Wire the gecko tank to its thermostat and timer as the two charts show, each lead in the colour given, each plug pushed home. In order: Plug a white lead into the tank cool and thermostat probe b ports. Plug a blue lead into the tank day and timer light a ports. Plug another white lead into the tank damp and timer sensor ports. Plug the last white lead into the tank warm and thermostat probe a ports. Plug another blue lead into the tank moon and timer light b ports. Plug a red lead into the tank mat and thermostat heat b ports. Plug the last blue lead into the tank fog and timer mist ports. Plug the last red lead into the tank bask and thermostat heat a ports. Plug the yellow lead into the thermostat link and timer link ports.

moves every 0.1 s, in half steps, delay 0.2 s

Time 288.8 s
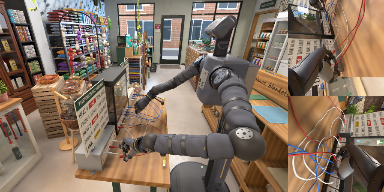C524 R484640486441576526460501408001t519535607i519558608m506545563r490543556l478542551e564609562 L472640380437577488518499402001t517465607i519443608m506455562r490457556l478458551e573575332

R458500452500474500500 L462500502500526502500m500500501r500500501l500500501
R470500467500482500500 L474498501500518500500t501489494i502511494
R482500480498488500500 L486498502500512500500t501490494i502510494
R491500491498494500500t502519487i504483488 L494498501
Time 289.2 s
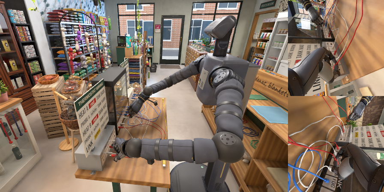C524 R473640472437577512482501402001t519535607i519558608m506545563r490543556l478542551e553603555 L463639381436576504494500400001t517465607i518443608m506455562r490457555l478458550e564584338

Rt501515491i503486492m500500499r500500499 Ll501500500
R502500498t500510494i502490495m500500498l500501499 L498500500498500500500
Rt500509494i502492495m500500499
L500500500
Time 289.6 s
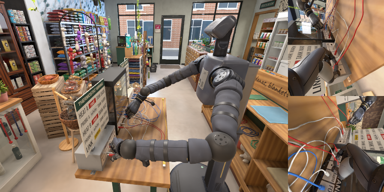C524 R470640469436577508488500401001t519535607i518558608m506545563r490543556l478542551e550601552 L461639381436576507489500401001t517465606i518443608m506455563r490457556l478458551e561586340

R500500502t500509495l500499501
hold
hold
hold
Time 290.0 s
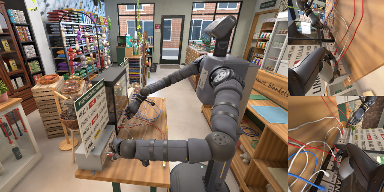C524 R470640469436577508488500401001t518535606i519558608m506545562r490543555l478542550e550601552 L460639381436576507489500401001t517464606i518443608m506455563r490457556l478458551e561586340

hold
hold
hold
hold
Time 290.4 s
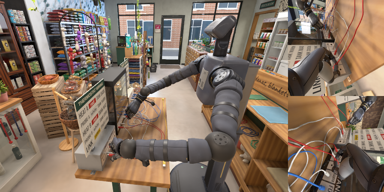C524 R470640469436577508488500401001t518535606i519558608m506545562r490543555l478542551e550601552 L460639381436576507489500401000t517464606i518443608m506455563r490457556l478458551e561586340

hold
R500500500 L500500500t502491496
R498506500504500498500 L498508500500502496500
R496514500506500495500 L496516500499502494500
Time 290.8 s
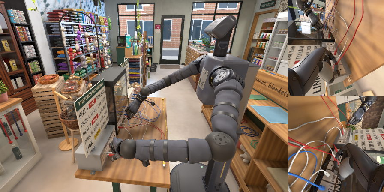C524 R470640469436577508488500401001t518535606i519558608m506545562r490543555l478542551e550601552 L460639381436576507489500401000t517464606i518443608m506455563r490457556l478458551e561586340

R492522499507500493500 L492522501499502492500
R488526501507500493500 L488526501499502490500
R486526502506500495500 L484526502499502490500
R486524502506500495500 L486524504499502492500
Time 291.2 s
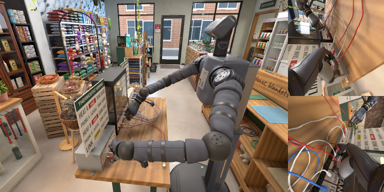C524 R470643469439578511488504401001t518535606i519558608m506545562r490543555l478542551e548601550 L460643381439579507488500401000t518464606i519443608m506455563r490457556l478458551e559587343

R486516502 L488516503
R490508501 L490510501
R494502501 L494504501500500500500
hold
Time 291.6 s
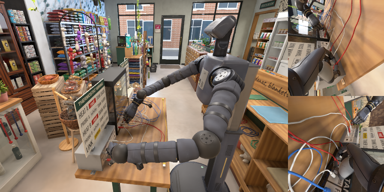C524 R466648470442580514488508401001t518535606i519558608m506545562r490543555l478542551e546600547 L457648382444582508486500401000t518464606i518443608m506455563r490457556l478458551e553590348

hold
hold
R500500502 L498500500500502500500
R498500502 L496498500500504500500
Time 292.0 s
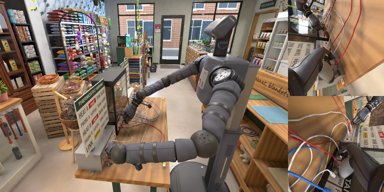C524 R466649470441580514488508401001t518535606i519558608m506545562r490543555l478542551e546600546 L456649382444582508486500401000t518465606i518443608m506455563r490457556l478458551e552590349

R494500501 L494498501
R490500501 L492500501
L494500501
hold
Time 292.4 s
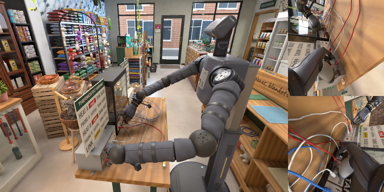C524 R465649470442580514488508401001t518535606i519558608m506545562r490543555l478542551e546600546 L455648382444582509484500401001t518465606i518443608m506455563r490457556l478458551e551590350

Ri501491495m500500501r500500501 Lt500488494i502511493
Lt500486492i503513491
Lt501482490i504516489
R494500501500500502500t502511494i502490494 L494500501500500504500t501480488i504518487
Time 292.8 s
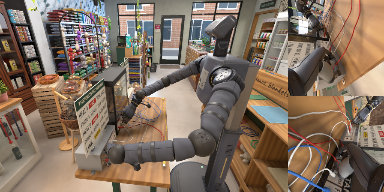C524 R464649470441580514488508401001t518535606i519558608m506545562r490543555l478542551e546600546 L455648382444582509484500401001t518465607i518443608m506455563r490457556l478458551e551591350

R492502503500500504500t502513493i502488493 L492500501501500508500t502478486i505520485
R488502503501500508500t502515492i502486491 L488500503503500512500
R484504504501500508500t501517490i501484489 L484500502504500514500
R485504506503500506500t502520488i502482488 L484500502501500510500
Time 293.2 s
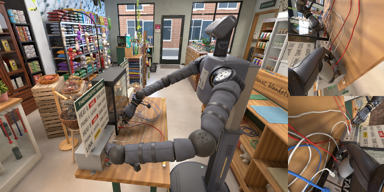C524 R464649470440579514488508401001t519535606i521557607m506545563r490543556l478542551e546600546 L454648382442581509484500401001t519465607i519443608m506455563r490457556l478458551e551591350

Rt502522486i503480487 L486500502
R489504505500500500500
hold
hold
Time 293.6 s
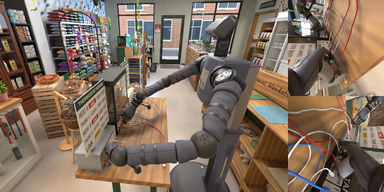C524 R463649470437576514488509401001t519535606i519558607m506545563r490543556l478542551e546601546 L453648382437577511484500401001t519465607i519443608m506455563r490457556l478458551e552592350

hold
R487502506
hold
R485502508
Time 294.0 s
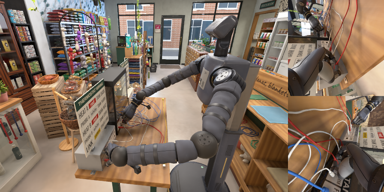C524 R463649470437576514489509401001t519535607i519558607m506545563r490543556l478542551e546600546 L453648382437577511484500401001t520465607i519443608m506455563r490457556l478458551e552592350

hold
hold
R492502503500500500500t501517490i503484491 L494500501t499482489i503516490
R500500500t500506497i501494497 L500500500500500500500t499494497i501506497e505492491
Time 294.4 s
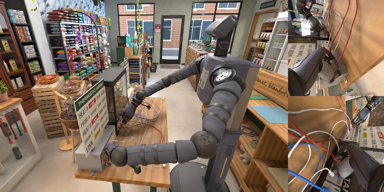C524 R463649470437576514489509401001t519535607i519558607m506545563r490543556l478542551e546600546 L453648382437577511484500401001t520465607i519443608m506455563r490457556l478458551e552592350

R500500502500500500500t500499500i500501500 Lt500501500i500499500
R500500502t500498500i500502500 L500500502t500502500i499498500
R502502502500500502500t500496500i500504500 L502502500500496502500t500504501i499496500
R504506502500500504500 L502506500500494504500t500504501
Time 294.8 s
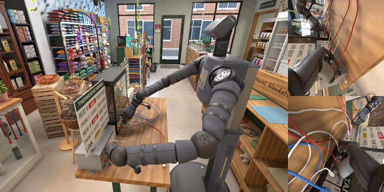C524 R463648470437576514489509401002t519534607i519559607m506545563r490543556l478542551e546600546 L453648382437577511484500401002t519466607i519442608m506455563r490457556l478458551e553591349

R506506499t500498500 L502506500500494504500t500502500i500496500m500501502r500501501l500501501
R504506498500500502500 L502504500t499500499i500498500m500501505r500500503
L502504498500498502500m500500506r500502506l501502505
Lm500500506r500501504l500501503
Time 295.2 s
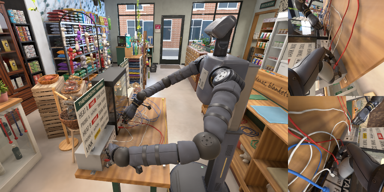C524 R464649470435575514489509401006t519532607i519560607m506545563r490543556l478542551e547601547 L454649382435575508487500401007t519469608i518439608m506455564r490457556l478458551e555592348

R502504500i500502501 L500500502t499500500m500500506r500502506l501502506
Lt499500500m500501505r500501505l500501504
Rt501500500 L500500500m500500502r500502503l501501504
Ri500502501 Lm500500502r500500502
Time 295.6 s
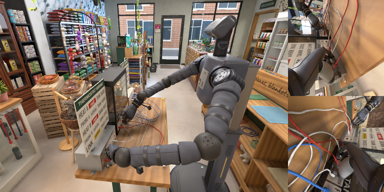C524 R464649470435574514489508401006t519531607i519560607m506545563r490543556l478542551e548602547 L454649382434575508488500401007t518469607i518438608m506456571r490459563l479461556e555592348

hold
R500504500i500503501
hold
Rt501500500
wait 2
Rt498505500i499496501m500498512r500497510l501497509 Lt500495500i500505500
hold
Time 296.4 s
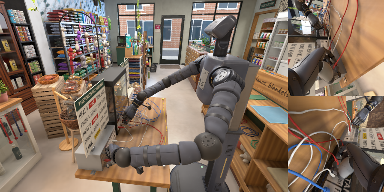C524 R464649470435574514489508401006t519532606i519561608m506545563r490543556l478542551e548602547 L454649382434575508488500401007t518469607i518438608m506456574r490460566l479461559e555592348

Ri500495500 Li501505500
Rt499498500i500499499m500501503 Lt500502499i500501499
Rt501506496i502492495m500501499r500500499l501501499 Lt501494495i502508495m500500499r500500499l500500499
Rt502515491i503485490m500500497r500500497l501500497 Lt502486490i503515490m500500497r500500497l500500498
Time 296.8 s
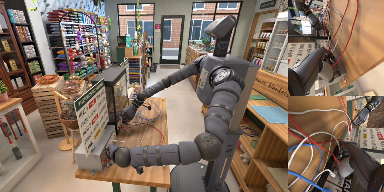C524 R464649470435575514489509401001t518535607i518559609m506543574r490540566l478538560e548602547 L454649382434575508488500401001t518465607i518441608m506456574r490460566l479461559e555592348

Rt503521486i504481486m500500497 Lt503479487i504519487l501500497
Rt503520487i504481487m500500497r500500497l501500497 Lt502482490i503517489m500500497r500500497
Rt502521487i503480486m500500497r500500497 Lt501485492i502514492m500500497r500500497l501499497
Rt502517490i503483489m500500497l501501497 Lt501490495i502511494m500500497
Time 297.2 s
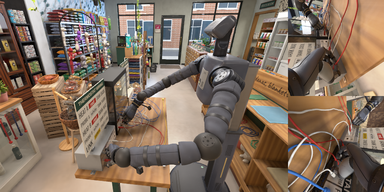C524 R464650470435575514489509401000t518535606i519558608m506543571r490540563l479539557e548602547 L454649382434575508488500401001t518465606i519443608m506456571r491460563l479461557e555592348

Rt501513492i502487492m500500497r500500497 Lt501491495i501509495m500500497r499500497l500500498
R498496500t501509494i502490494m500500497l500500498 L498496502m500500497r499500497l500500498
R494496503t501511494i501488493m500500497r500501497l500500498 L496496502m500500497l500500498
R492498503t501513493i499487492m500500497l500500498 L490496501t501490495i501510494m500500497r500499497l500499498
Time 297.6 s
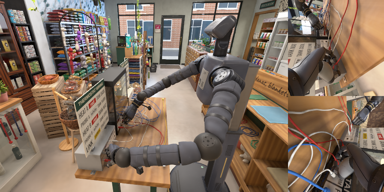C524 R464649470435575514489509401000t518536606i522557608m506544567r490540559l479540554e547602547 L454649382434575508488500401001t518465606i520443608m506456567r490460560l479461554e555592347

R488500503t501516491i501485490m500500497l500501498 L488498501t501487493i502512492m500500497
Rt502518490i503483489m500501498r499501499 L488500501t501485492i502514491l500499499
Rt502520488i504481487r499501499 Lt501483491i503516490m500499498r500499499l500499499
R489500505t502522486i504479485m500501499l500501499 Lt501481489i504518488
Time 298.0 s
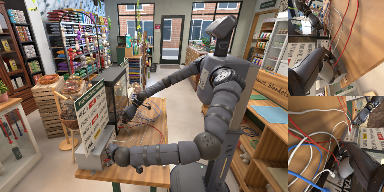C524 R464649470435575514489509401000t518535606i518557608m506544564r490541557l479540552e547601546 L454649382434575508488500401001t519465606i518443608m507456564r490459557l479460552e555592348

R489500505i504479485r500501499 Lt501480487i504519486r500499499l500499499
Lr500498499
Rr500502499l500501500
L490500499
